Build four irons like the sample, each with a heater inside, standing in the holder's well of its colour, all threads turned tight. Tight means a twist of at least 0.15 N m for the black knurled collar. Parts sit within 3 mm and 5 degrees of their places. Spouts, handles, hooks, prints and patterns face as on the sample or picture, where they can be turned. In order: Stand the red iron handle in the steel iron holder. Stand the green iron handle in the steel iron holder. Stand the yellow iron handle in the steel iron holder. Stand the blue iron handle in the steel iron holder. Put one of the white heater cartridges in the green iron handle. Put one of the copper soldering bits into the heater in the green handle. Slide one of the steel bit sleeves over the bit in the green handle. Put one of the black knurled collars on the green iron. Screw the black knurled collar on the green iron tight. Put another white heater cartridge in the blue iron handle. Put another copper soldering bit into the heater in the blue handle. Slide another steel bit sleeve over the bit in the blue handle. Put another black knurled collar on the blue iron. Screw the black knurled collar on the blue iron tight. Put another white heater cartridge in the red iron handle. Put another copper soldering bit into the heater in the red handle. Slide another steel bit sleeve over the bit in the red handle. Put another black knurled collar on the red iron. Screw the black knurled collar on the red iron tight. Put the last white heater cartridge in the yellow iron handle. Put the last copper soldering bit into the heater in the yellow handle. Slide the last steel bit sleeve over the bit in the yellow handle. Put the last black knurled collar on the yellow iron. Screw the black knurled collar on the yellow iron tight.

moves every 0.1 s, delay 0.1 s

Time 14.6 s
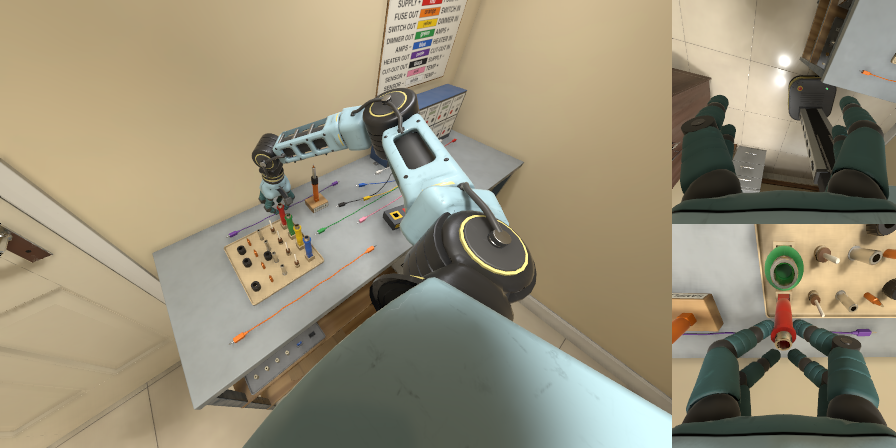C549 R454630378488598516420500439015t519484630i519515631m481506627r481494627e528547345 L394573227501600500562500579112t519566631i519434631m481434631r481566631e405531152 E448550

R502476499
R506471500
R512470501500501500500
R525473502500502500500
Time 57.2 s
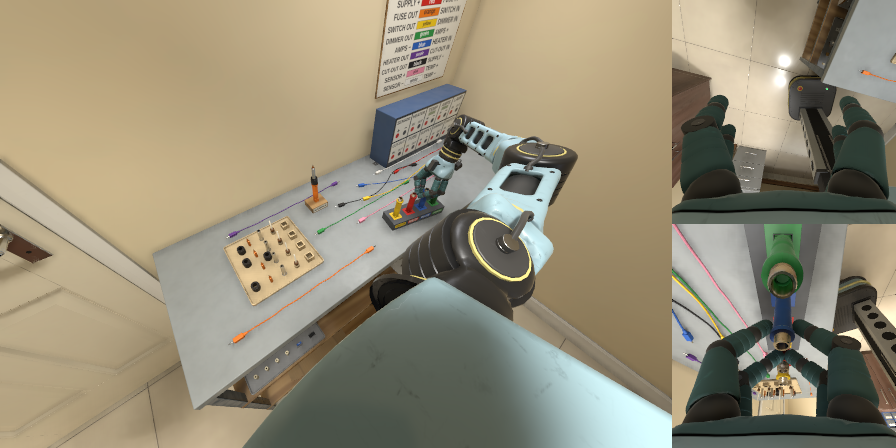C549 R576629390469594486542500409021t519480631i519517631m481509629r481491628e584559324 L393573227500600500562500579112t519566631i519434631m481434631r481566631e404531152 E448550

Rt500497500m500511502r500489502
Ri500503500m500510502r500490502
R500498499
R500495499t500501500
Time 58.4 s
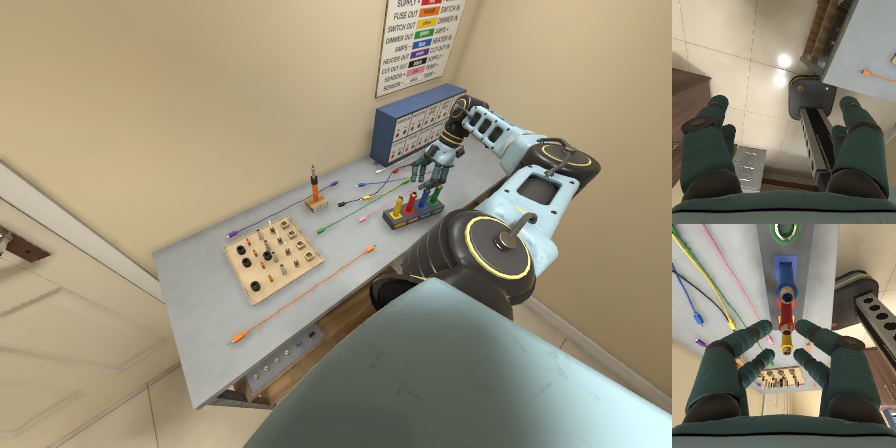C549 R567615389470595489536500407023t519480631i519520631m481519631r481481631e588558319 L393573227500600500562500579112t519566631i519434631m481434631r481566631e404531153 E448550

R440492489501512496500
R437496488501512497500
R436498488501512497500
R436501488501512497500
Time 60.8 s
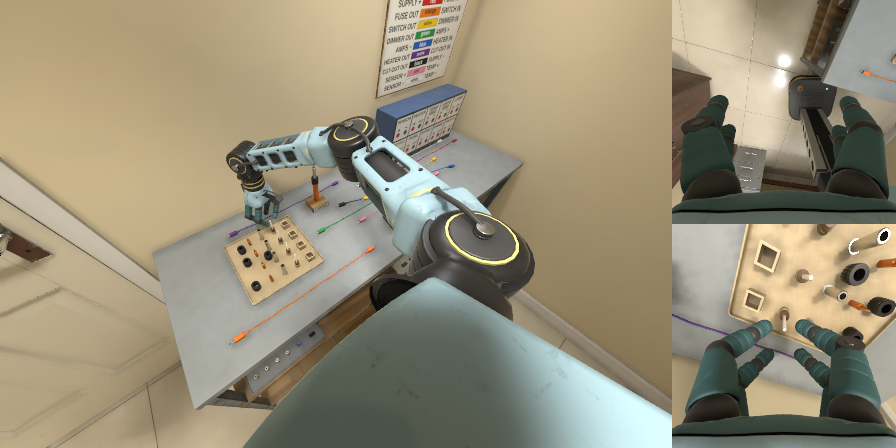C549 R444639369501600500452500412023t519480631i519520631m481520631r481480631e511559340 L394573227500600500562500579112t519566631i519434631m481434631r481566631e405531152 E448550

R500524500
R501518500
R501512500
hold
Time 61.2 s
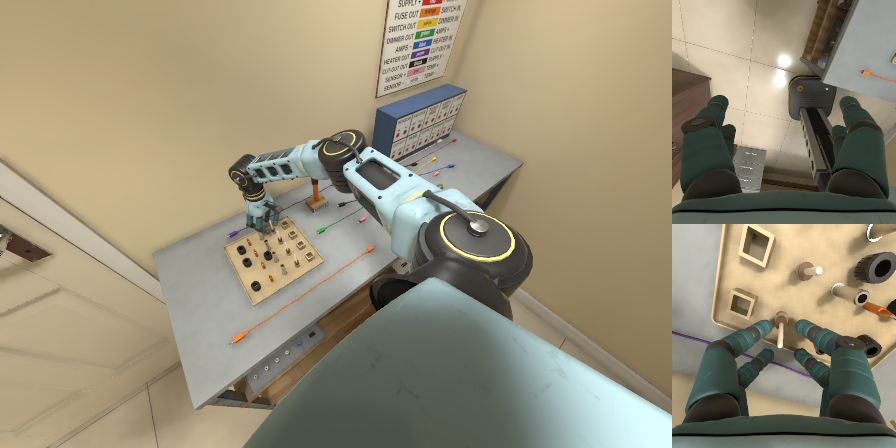C549 R443647369500600500452500412023t519480631i519520631m481520631r481480631e508563338 L394573227500600500562500579112t519566631i519434631m481434631r481566631e405531152 E448550

hold
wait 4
R502500500
hold
hold
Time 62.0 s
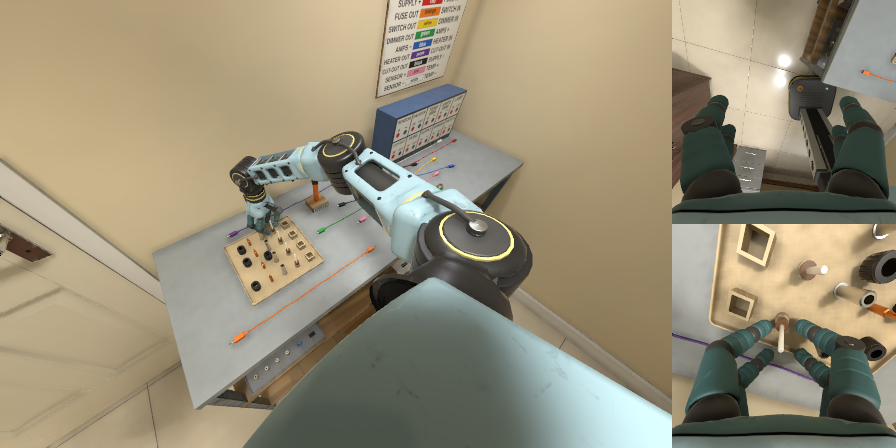C549 R444647369500600500452500412023t519480631i519520631m481520631r481480631e508564338 L394573227501600500562500579112t519566631i519434631m481434631r481566631e405531152 E448550

hold
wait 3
R502500499t500505500i500494500m500495500r500504500
R502500500
R502500500t500505500i500494500m500495500r500504500
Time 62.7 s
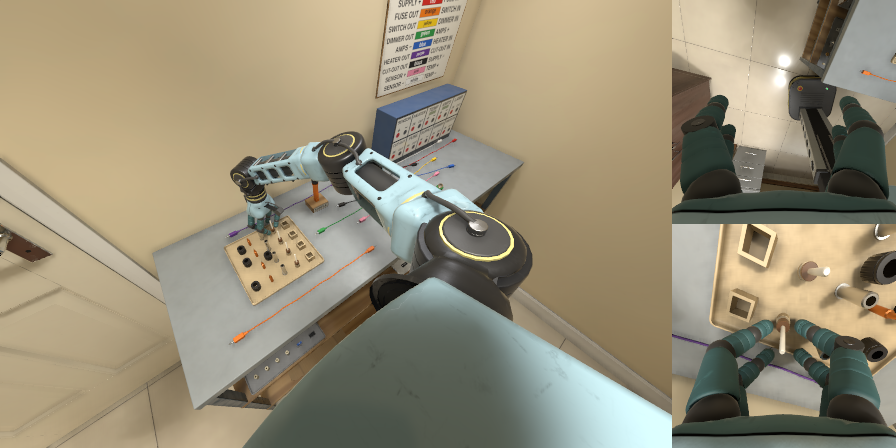C549 R444647370500600500452500412016t519484631i519516631m481517631r481483631e508564339 L394573227501600500562500579112t519566631i519434631m481434631r481566631e405531152 E448550

Rt500505500i500494500m500495500r500504500
Rt500505500m500495500r500504500
Rt500500499i500499499r500504500
R501496499t500499499m500497500r500504500
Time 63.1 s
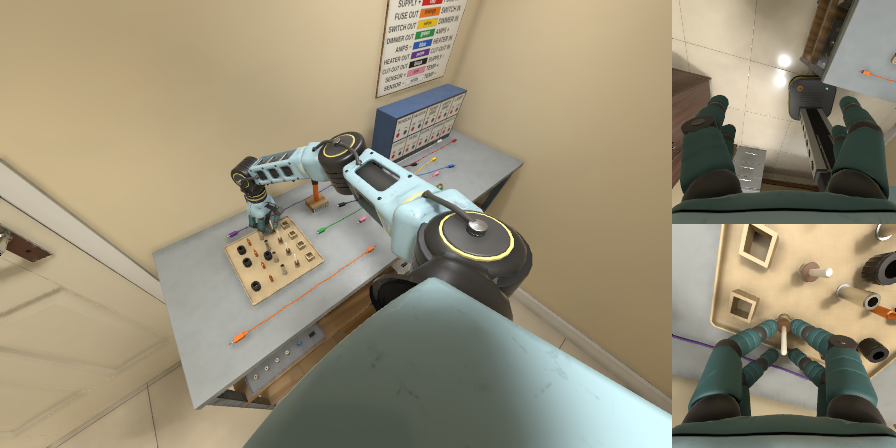C549 R444647370500600500452500412011t519487632i519514632m481511631r481487631e508564339 L394573227501600500562500579112t519566631i519434631m481434631r481566631e405531152 E448550

R501491499t500511495i500482492m500487494r500513494
R502482500t500521490i500469483m500474484r500525485
R504475500t500529484i500460472m500466474r500534475
R513471502t500527484i500461473m500470477r500529478
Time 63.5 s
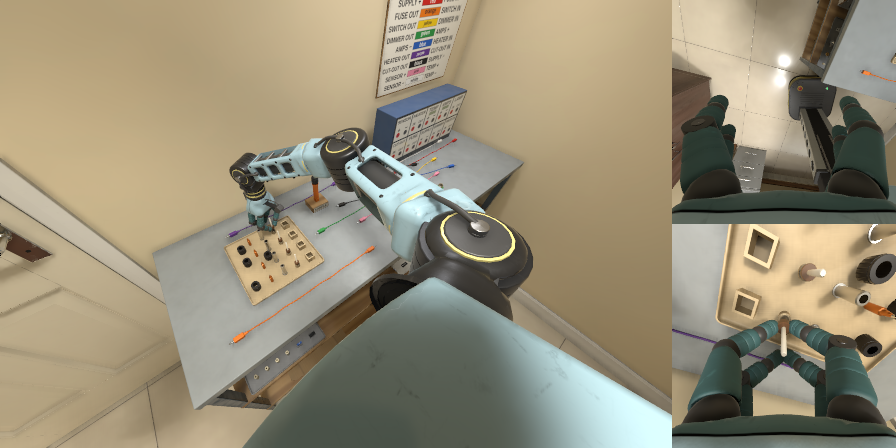C549 R444642370500600500452501412007t519489630i519512631m481504628r481494628e510561340 L394573227501600500562500579112t519566631i519434631m481434631r481566631e405531152 E448550

R524471504t500526485i500462473m500471478r500528479
R539474507t500525486i500462474m500472479r500527480
R550476510e548481511
R559478512
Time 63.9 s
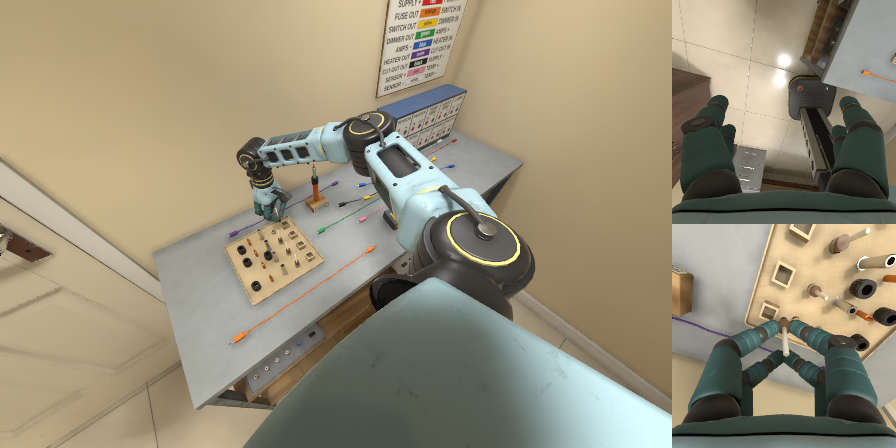C549 R456633372500600501452501412007t519489630i519512631m481504628r481495628e524554344 L394573227501600500562500579112t519566631i519434631m481434631r481566631e405531152 E448550

R563480512
R565483512t500524487i500463475m500473480r500527481
R565485513
R565486513
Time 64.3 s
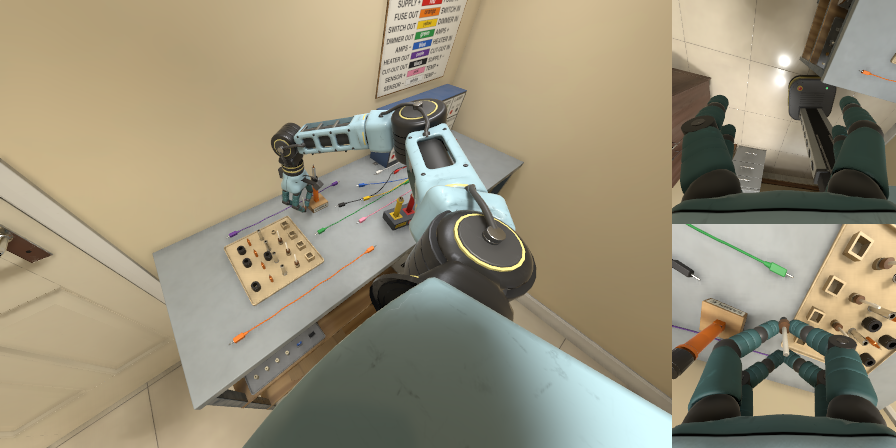C549 R478626377500600501452501412007t519489630i519512631m481504628r481495628e545551344 L394573227501600500562500579112t519566631i519434631m481434631r481566631e404531152 E448550

R565487513
R566488513
R566489513
R566489513
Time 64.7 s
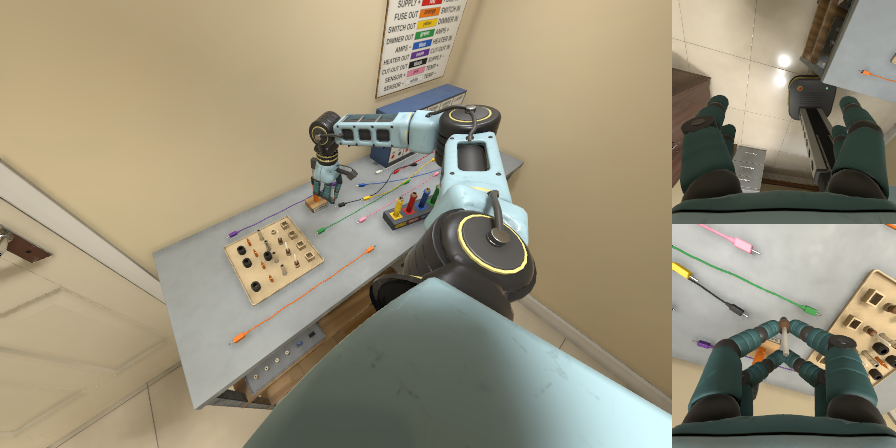C549 R502622382499600500452500412007t519489630i519512631m481504628r481495628e564552339 L394573227501600500562500579112t519566631i519434631m481434631r481566631e404531152 E448550

R566490513
R566491513
R567492512
R566492513e524508480
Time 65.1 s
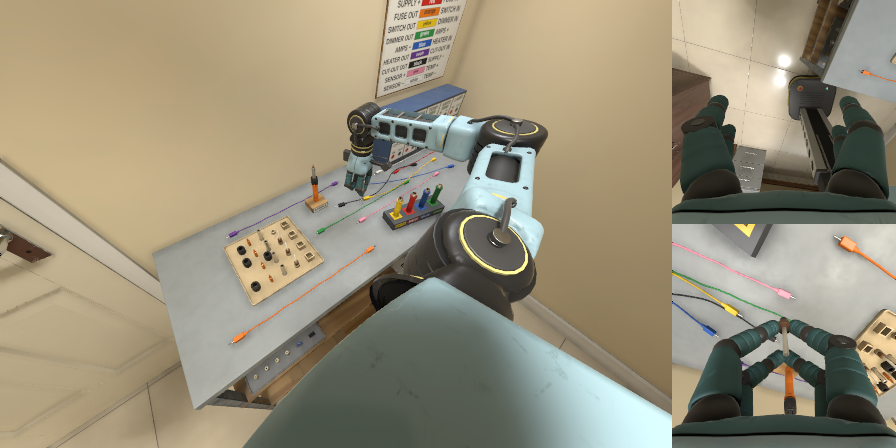C549 R525619387499600500452500412007t519489630i519512631m481504628r481495628e577554331 L394573227501600500562500579112t519566631i519434631m481434631r481566631e404531152 E448550

R566492512e521508482
R565493513e517508484
R566494513
R566495513
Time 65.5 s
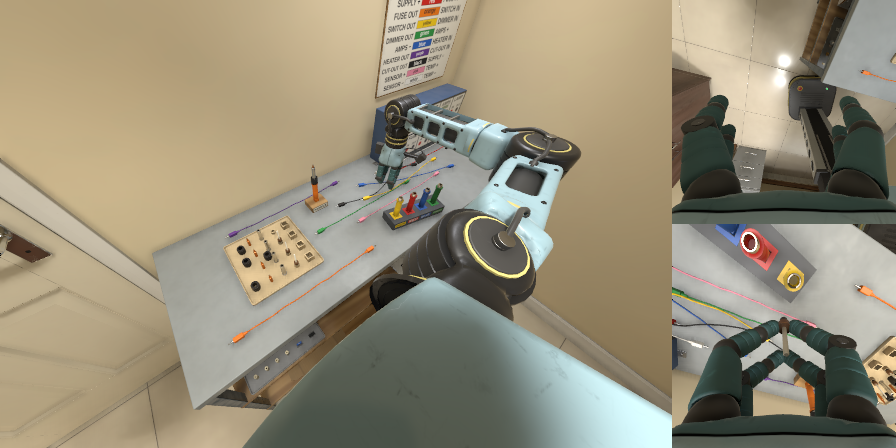C549 R549616392500600500452500412007t519489630i519512631m481504628r481495628e584557324 L393573227501600500562500579112t519566631i519434631m481434631r481566631e404531152 E448550

R565495512500500499500
R563496511
R558497511
R552499510
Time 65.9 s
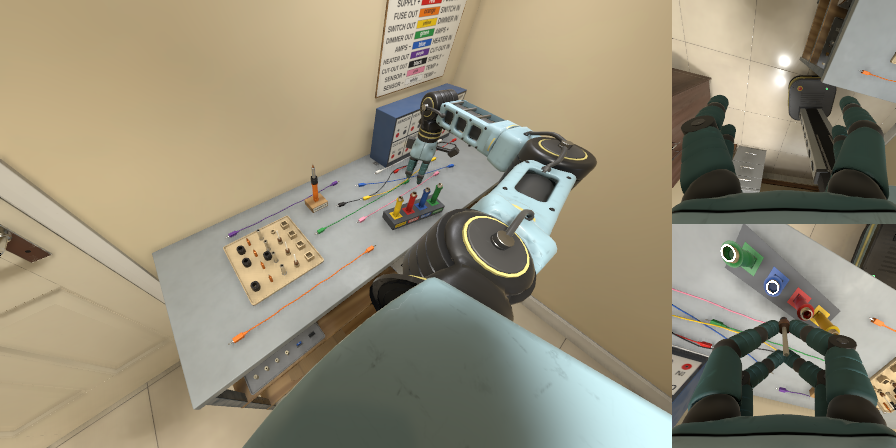C549 R572615397499600499452499412007t519489630i519512631m481504628r481495628e586556322 L393573227500600500562500579112t519566631i519434631m481434631r481566631e404531152 E448550

R544500509
R535502507
R527504505
R516506503
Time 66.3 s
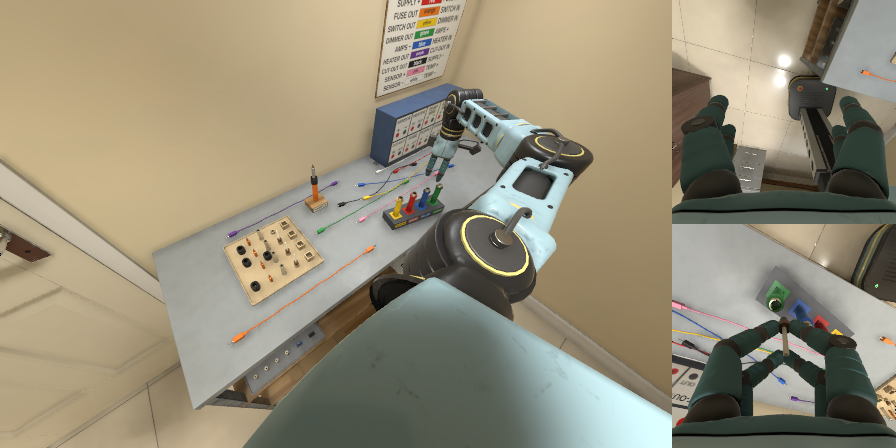C549 R585616399500600499452499412007t519489630i519512631m481504628r481495628e585556323 L393573227500600500562500579112t519566631i519434631m481434631r481566631e404531152 E448550

R508506501
hold
hold
hold
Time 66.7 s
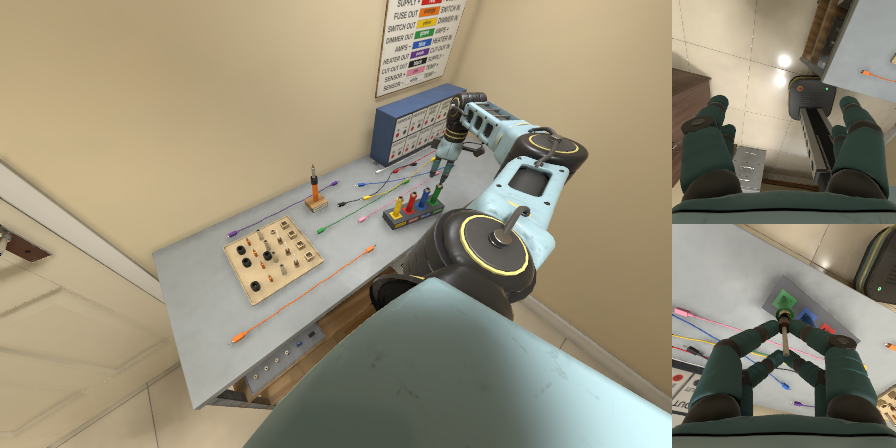C549 R588617400500600500452500412007t519489630i519512631m481504628r481495628e584556324 L393573227500600500562500579112t519566631i519434631m481434631r481566631e404531152 E448550

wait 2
R499499498
hold
R499499498
hold
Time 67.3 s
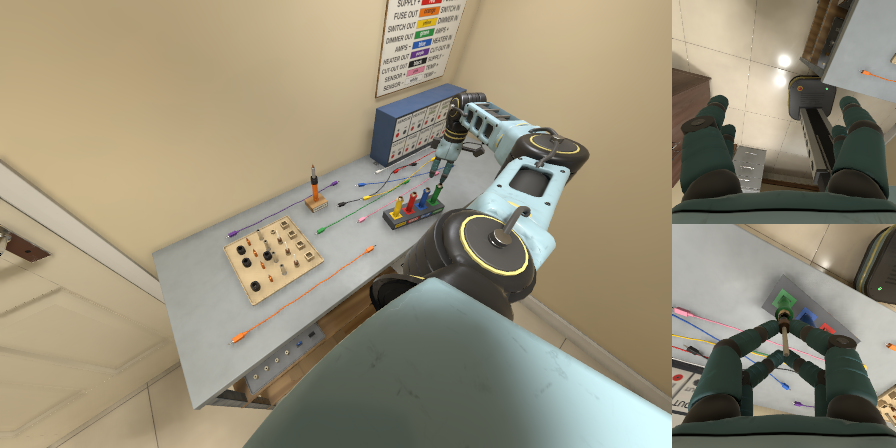C549 R587617400501600500452500412007t519489630i519512631m481504628r481495628e584556324 L393573227500600500562500579112t519566631i519434631m481434631r481566631e404531152 E448550

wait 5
R501500499499500502500
R501501499499500504500
R501502499
R501503498
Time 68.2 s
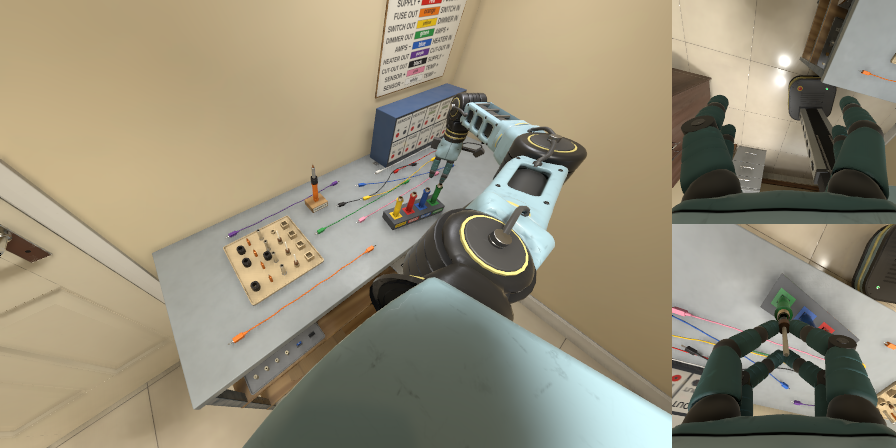C549 R587618400498600499452498412007t519489630i519512631m481504628r481495628e584556324 L393573227500600500562500579112t519566631i519434631m481434631r481566631e404531152 E448550

R501503498
R501503498
R500503499
R500504499
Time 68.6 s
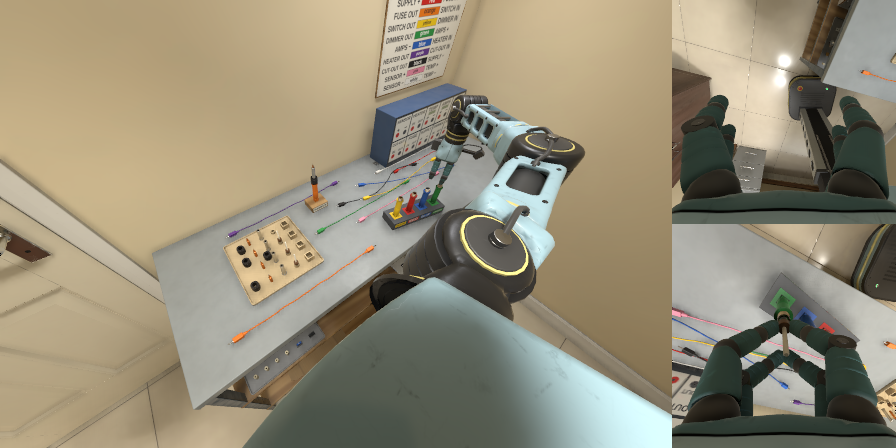C549 R587619400497600499452498412007t519489630i519512631m481504628r481495628e583556325 L393573227500600500562500579112t519566631i519434631m481434631r481566631e404531152 E448550

R500505499e498505503
R501506499
R501507499t500523488i500462474
R501507499
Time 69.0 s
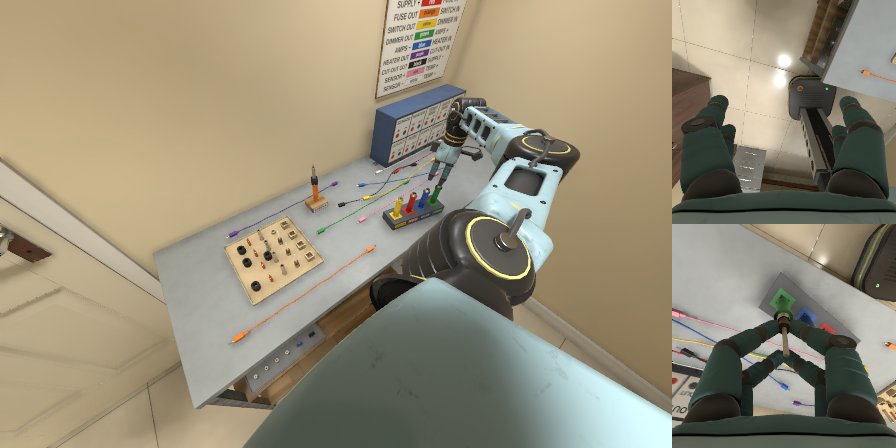C549 R587621400497600499452498412007t519489630i519512631m481504628r481495628e583558325 L393574227501600500562500579112t519566631i519434631m481434631r481566631e404531153 E448550

R501506499
hold
hold
hold
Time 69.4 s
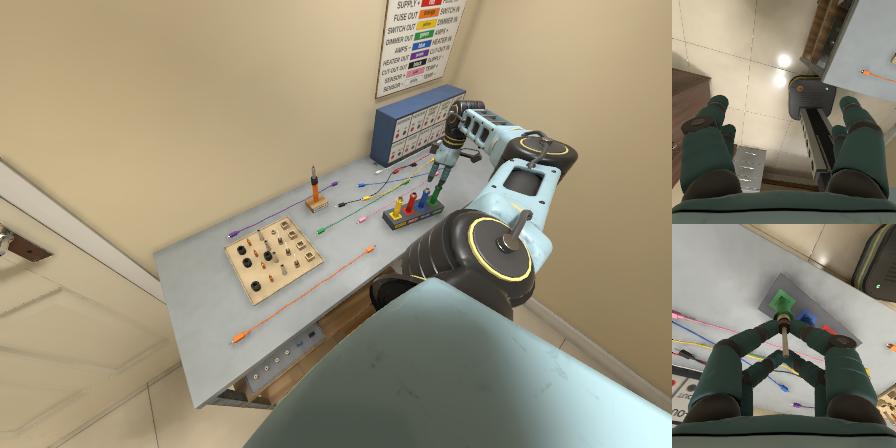C549 R587622400497600499452498412007t519489630i519512631m481504628r481495628e583558325 L393574227501600500562500579112t519566631i519434631m481434631r481566631e404531153 E448550

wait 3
R501504499
R501506499
R501508499
R501508499
hold
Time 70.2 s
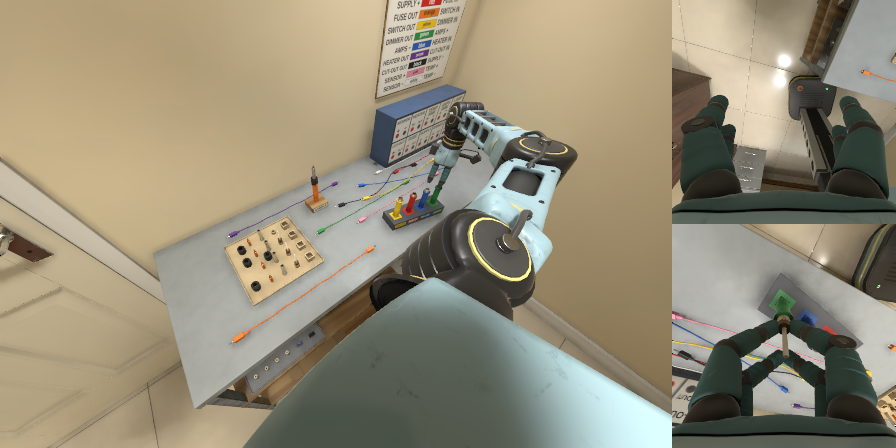C549 R587623400497600499452498412006t519489630i519512631m481504628r481495628e583558326 L393574227501600500562500579112t519566631i519434631m481434631r481566631e404531153 E448550

hold
hold
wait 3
R501502500t500513495i500479489m500485491r500515492
R501499500t500501500i500501500m500499500r500499500
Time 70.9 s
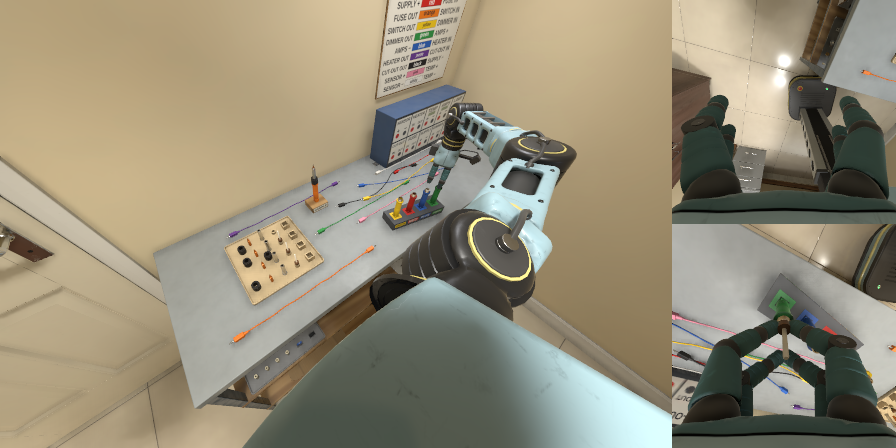C549 R588623400498600499452498412007t519489630i519512631m481504628r481495628e583558326 L393574227501600500562500579112t519566631i519434631m481434631r481566631e404531153 E448550

Rt500498500i500502500m500502500r500498500
R501499499t500496500i500503500m500504500r500496500
Rt500496500i500503500m500504500r500497500
Rt500497500
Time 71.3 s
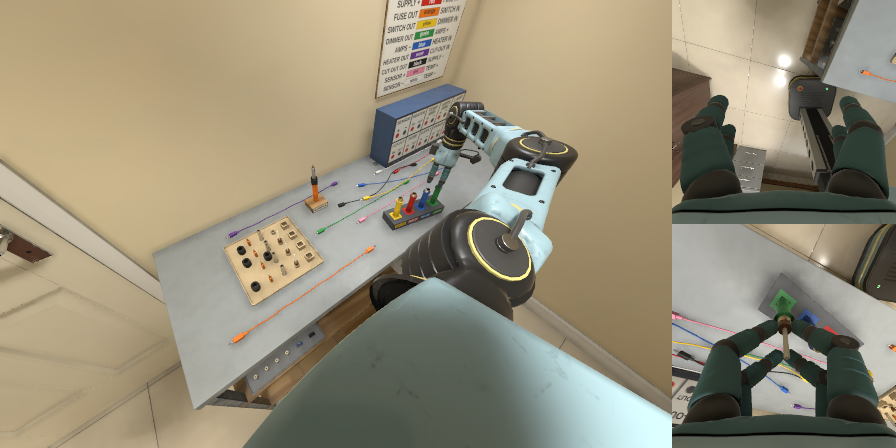C549 R587623400497600499452498412013t519486630i519515631m481507628r481491628e583558325 L393573227500600500562500579112t519566631i519434631m481434631r481566631e404531152 E448550

Ri500502500m500506501r500496501
Rt500498501i500502500m500507502r500494502
R501495499m500507502r500494502
R501490499t500499500i500498499m500503501r500497501
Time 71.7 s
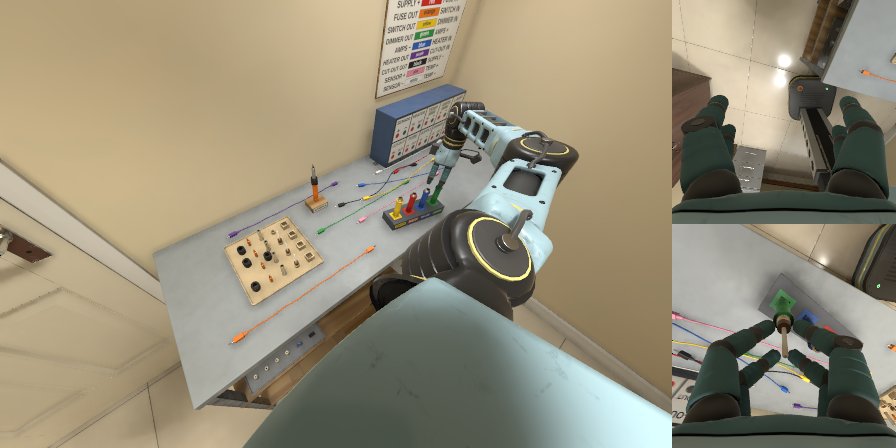C549 R587623400497600499452498412019t519483631i519518631m481514630r481486630e583558325 L393573227500600500562500579112t519566631i519434631m481434631r481566631e404531152 E448550

R500480499t500501500i500499500m500502501r500498501
R500471498
R499466498
R497465497
